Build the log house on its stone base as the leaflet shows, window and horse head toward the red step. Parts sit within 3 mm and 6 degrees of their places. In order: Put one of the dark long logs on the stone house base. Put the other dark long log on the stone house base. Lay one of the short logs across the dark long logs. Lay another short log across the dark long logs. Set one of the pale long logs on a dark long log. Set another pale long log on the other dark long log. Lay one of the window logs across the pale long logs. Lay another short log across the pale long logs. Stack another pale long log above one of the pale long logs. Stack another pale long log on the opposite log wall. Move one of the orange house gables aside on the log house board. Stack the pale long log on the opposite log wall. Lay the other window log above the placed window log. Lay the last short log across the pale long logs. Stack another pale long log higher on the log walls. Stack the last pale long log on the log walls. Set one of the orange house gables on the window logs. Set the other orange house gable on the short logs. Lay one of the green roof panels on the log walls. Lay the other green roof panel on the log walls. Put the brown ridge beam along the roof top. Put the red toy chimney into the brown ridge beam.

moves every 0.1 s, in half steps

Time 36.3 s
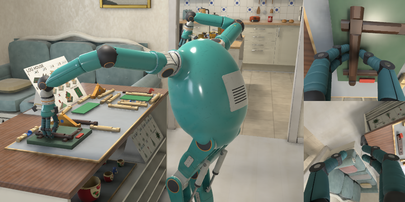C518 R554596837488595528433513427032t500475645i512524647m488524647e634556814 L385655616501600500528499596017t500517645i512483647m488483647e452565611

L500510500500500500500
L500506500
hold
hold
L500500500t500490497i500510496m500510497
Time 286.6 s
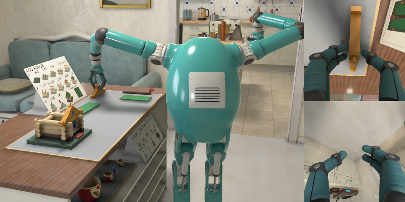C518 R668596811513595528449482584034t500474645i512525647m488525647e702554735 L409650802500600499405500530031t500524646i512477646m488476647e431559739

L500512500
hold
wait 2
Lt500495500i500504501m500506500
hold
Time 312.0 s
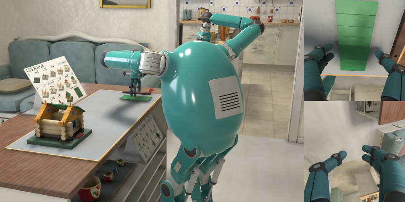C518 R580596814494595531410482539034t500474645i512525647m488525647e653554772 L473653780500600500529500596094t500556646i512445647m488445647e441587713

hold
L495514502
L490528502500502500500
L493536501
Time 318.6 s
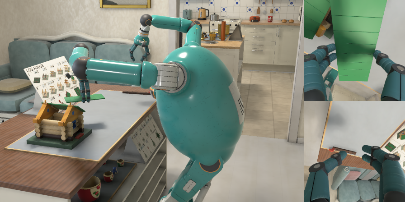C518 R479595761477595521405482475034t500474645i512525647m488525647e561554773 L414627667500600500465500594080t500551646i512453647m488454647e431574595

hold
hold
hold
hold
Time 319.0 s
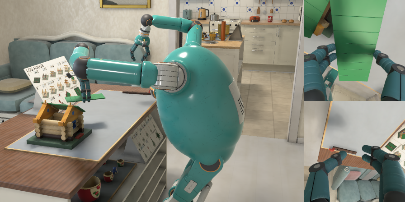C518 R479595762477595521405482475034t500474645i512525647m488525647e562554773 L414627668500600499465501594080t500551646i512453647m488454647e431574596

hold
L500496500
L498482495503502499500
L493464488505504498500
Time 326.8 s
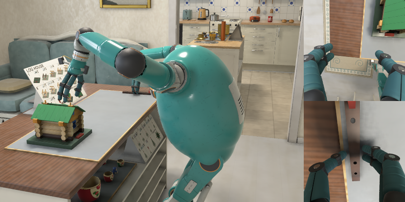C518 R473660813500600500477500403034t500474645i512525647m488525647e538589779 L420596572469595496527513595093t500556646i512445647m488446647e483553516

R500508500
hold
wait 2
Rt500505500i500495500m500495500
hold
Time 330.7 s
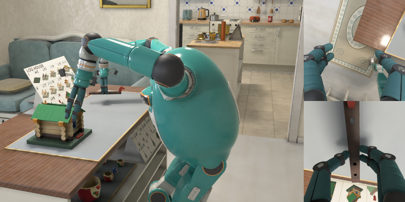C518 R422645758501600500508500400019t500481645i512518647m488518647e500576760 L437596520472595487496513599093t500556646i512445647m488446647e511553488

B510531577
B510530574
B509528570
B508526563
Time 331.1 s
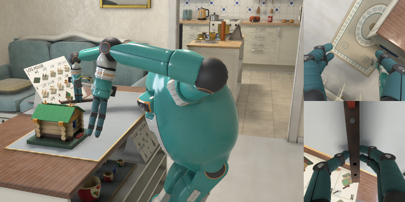C518 R392645717501600500529500404019t500481645i512518647m488518647e466576736 L458596488476595481475513596093t500556646i512445647m488446647e538553473

B507522555
B505518545
R501500503499500502500 B504513533
B503508521
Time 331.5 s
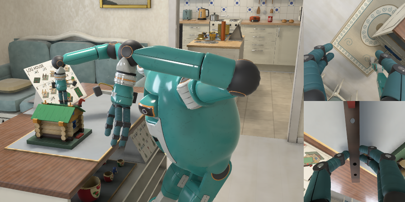C518 R379645691500600500541500409019t500481645i512518647m488518647e449576717 L473596472478595478463512592093t500556646i512445647m488446647e556553467

hold
R499502502
hold
hold
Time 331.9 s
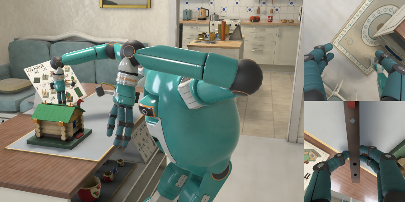C518 R379645690500600500541500409019t500481645i512518647m488518647e447576715 L474596472478595478462513592093t500556646i512445647m488446647e558553466

hold
hold
hold
hold
R502484492500504500500
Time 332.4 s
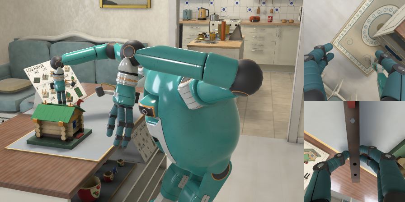C518 R378645690500600500542500409019t500481645i512518647m488518647e447576715 L474596472478595478462513592093t500556646i512445647m488446647e558553466

R505466480500508500500
R509454462500512500500
R514450444498518499500
R516446430498526499500
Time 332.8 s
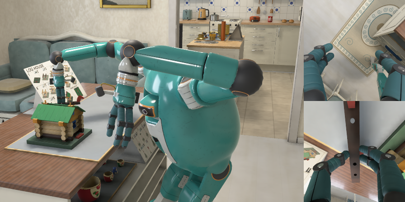C518 R380636682500600500533500406019t500481645i512518647m488518647e447573714 L474596472478595478462513592093t500556646i512445647m488446647e558553466

R520446421501530498500
R521448415501530498500
R521450415498530499500
R521452415498532499500
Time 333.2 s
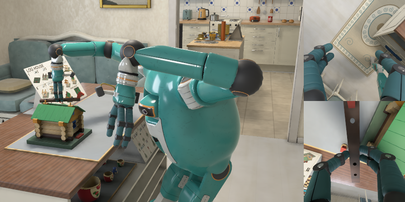C518 R385625664500600500511500401019t500481645i512518647m488518647e443574711 L474596471479595478462513592093t500556646i512445647m488446647e558553466

R521454415499532497500
R522456413499532497500
R521458415501532498500
R519464423500530500500e462494455
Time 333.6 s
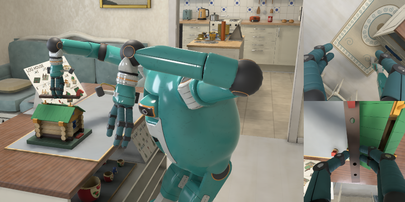C518 R389615646500600500486500401019t500481645i512518647m488518647e434577702 L474596472479595478462513592093t500556646i512445647m488446647e558553466

R516472434500524500500e473484465
R513482451498518499500e479484470
R509490467498514499500
R506496483
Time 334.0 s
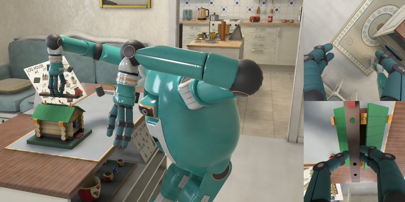C518 R392611635499600499472499404019t500481645i512518647m488518647e429574696 L474596471478595478462513592093t500556646i512445647m488446647e558553466

hold
hold
hold
R496500494
R495502487503500499500e490494484
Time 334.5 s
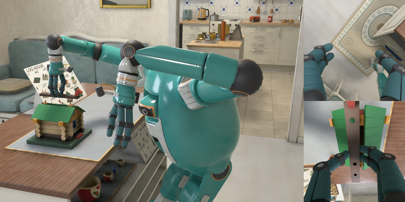C518 R392611634500600499471499404019t500481645i512518647m488518647e429574695 L474596472478595478462513592093t500556646i512445647m488446647e558553466

R494508480e489490481
R493512477e490494484
R494514484
R499514493
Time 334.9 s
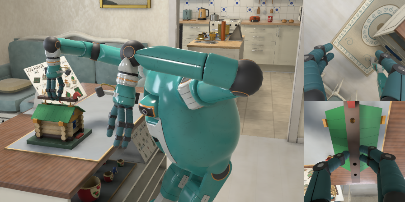C518 R391614630500600500471500404019t500481645i512518647m488518647e427573692 L474596471479595478462513592093t500556646i512445647m488446647e558553466

R499510497
R500512500
R499514502
R499516502
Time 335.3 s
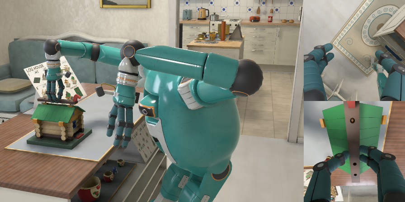C518 R391616629500600500471500404019t500481645i512518647m488518647e427574692 L474596471478595478462513592093t500556646i512445647m488446647e558553466

R500514500
R500510500
hold
hold
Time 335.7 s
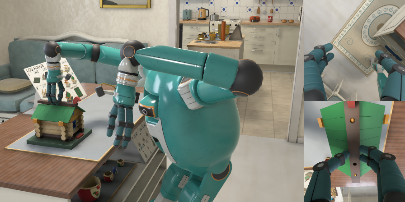C518 R391619629500600500471500404019t500481645i512518647m488518647e427575692 L474596471478595478462513592093t500556646i512445647m488446647e558553466

hold
Rt500510497i500493498m500493498
Rt500504499i500497499m500497499
Rt500499500i500501500m500501500
Rt500498500i500502500m500502500
Rt500497500i500503500m500503500
Rt500496500i500504500m500504500
Rt500496500i500504500m500504500
hold
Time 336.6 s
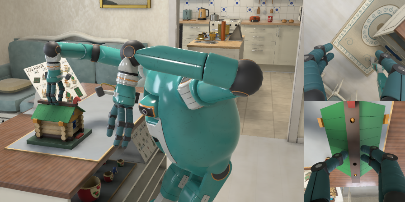C518 R391619629500600500471500404029t500476646i512522647m488522647e427575693 L474596472478595478462513592093t500556646i512445647m488446647e558553466

hold
hold
hold
R500494500
R500484500
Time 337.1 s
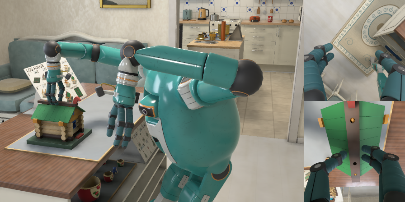C518 R391618630500600500471500404032t500475646i512524647m488524647e427575692 L474596472478595478462513592093t500556646i512445647m488446647e558553466

R497468505
R495458515
R484468541
R472490571
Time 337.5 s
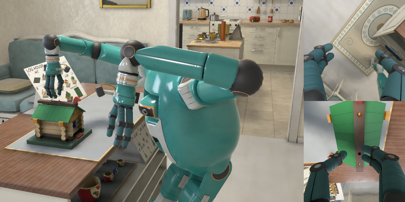C518 R389611636500600500471500404032t500475646i512524647m488524647e428572694 L474596471478595478462513592093t500556646i512445647m488446647e558553466

R466508588
R465522592
R465534590
R466542588
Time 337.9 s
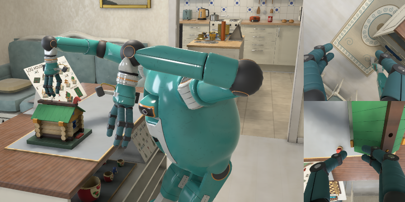C518 R381616655501600500471500404032t500475646i512524647m488524647e435572702 L474596472478595478462513592093t500556646i512445647m488446647e558553466

R468548585499502502500
R470556581
R472566571e516504517
R476574564502500501500
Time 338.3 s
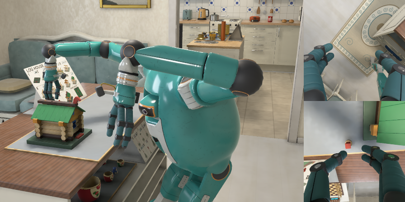C518 R375629672501600499471500404032t500475646i512524647m488524647e439573708 L474596472478595478462513592093t500556646i512445647m488446647e558553466

R482574547
R488570530
R495556515
R498540508
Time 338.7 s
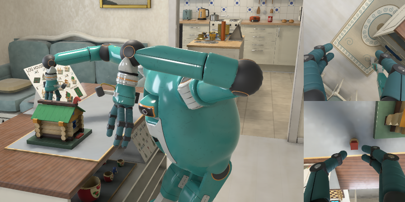C518 R373643678501600500471500404032t500475646i512524647m488524647e440577708 L474596472478595478462513592093t500556646i512445647m488446647e558553466

R499522502
R500508500
hold
hold
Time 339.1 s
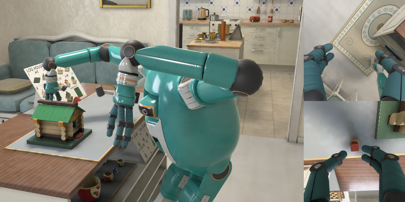C518 R373645678500600500471500404032t500475646i512524647m488524647e440578708 L474596471478595478462513592093t500556646i512445647m488446647e558553466

R501514498502498501500
R501526498
R501532498502498501500
R499530497
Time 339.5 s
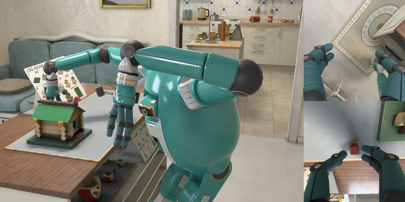C518 R373650677500600501472501404032t500475646i512524647m488524647e439580708 L474596472478595478462513592093t500556646i512445647m488446647e558553466

R499522497
R499514502
hold
R500502500
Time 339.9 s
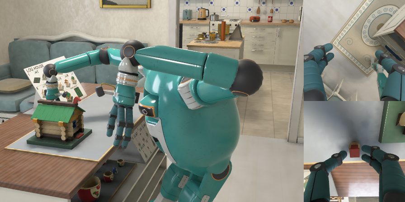C518 R373653677500600501472501404032t500475646i512524647m488524647e439581708 L474596472478595478462513592093t500556646i512445647m488446647e558553466

hold
hold
Rt500506500i500494500m500494500
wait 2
Rt500506500i500494500m500494500
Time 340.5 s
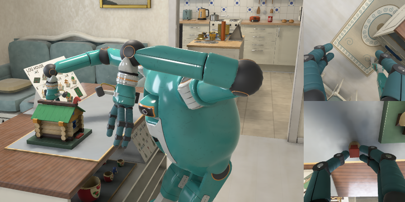C518 R373653677500600501472501404021t500480646i512519647m488518647e439581708 L474596472478595478462513592093t500556646i512445647m488446647e558553466

Rt500506500i500494500m500494500
Rt500501500i500499500m500499500
Rt500504498i500497498m500497498
Rt500508496i500495497m500495497
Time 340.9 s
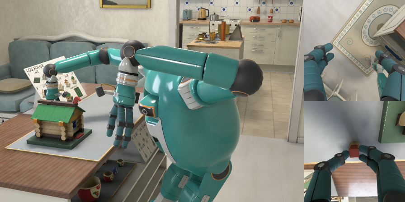C518 R373653677500600501472501404019t500481646i512517647m488517647e439581708 L474596471478595478462513592093t500556646i512445647m488446647e558553466

hold
Ri500494498m500494498
Rt500507498
hold
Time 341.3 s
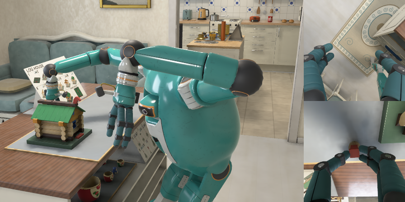C518 R373653677500600501472501404018t500482645i512517646m488517647e439581708 L474596472478595478462513592093t500556646i512445647m488446647e558553466

hold
R500480500
R501456498
R503432490
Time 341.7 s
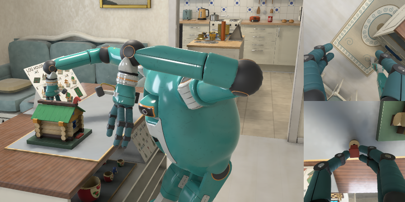C518 R373647677499600501472501404018t500482646i512517646m488517646e439580708 L474596472478595478462513592093t500556646i512445647m488446647e558553466

R505418480
R508408464498500499500
R513406451
R516410439498502499500e485474481
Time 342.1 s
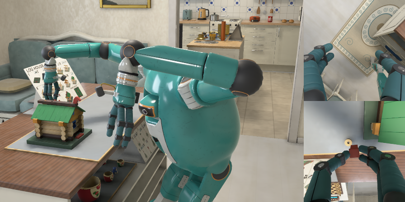C518 R375627669499600500472500404018t500482646i512517646m488517646e439574707 L474596472479595478462513592093t500556646i512445647m488446647e558553466

R517416428
R519422420
R520430417
R522434413498502499500
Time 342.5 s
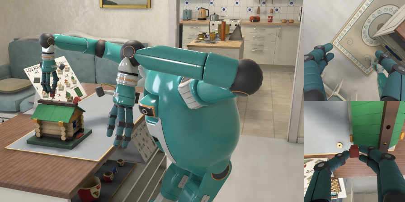C518 R379610651499600500471500404018t500482646i512517646m488517646e434571701 L474596471479595478462513592093t500556646i512445647m488446647e558553466

R523442411
R520456417500502500500e471482455
R517472428500502500500e477478460
R514490449e484490472
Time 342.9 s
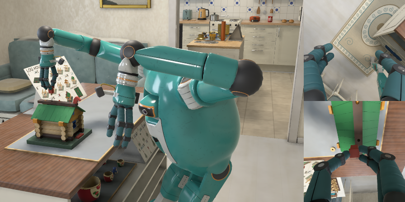C518 R383602635499600499469499405018t500482646i512517646m488517646e427568691 L474596471479595478462513592093t500556646i512445647m488446647e558553466

R509504467498502499500e490502484
R503510484e495504493
hold
R500500500
hold
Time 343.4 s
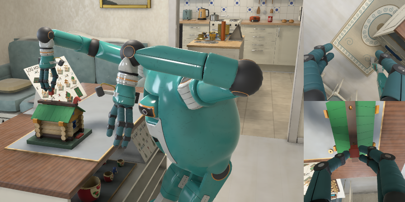C518 R384603631499600499468499405018t500482646i512517646m488517646e426568689 L474596472478595478462513592093t500556646i512445647m488446647e558553466

R500502500
R500512500503500499500
R502522501
R502526501
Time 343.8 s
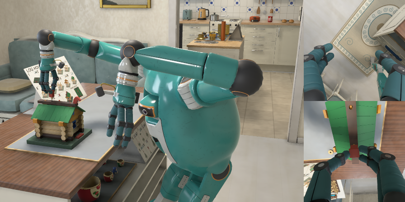C518 R384607631500600500468500405018t500482646i512517646m488517646e426569689 L474596471478595478462513592093t500556646i512445647m488446647e558553466

R499522502502500501500
R499518502
R500514500500500500500
R500510500
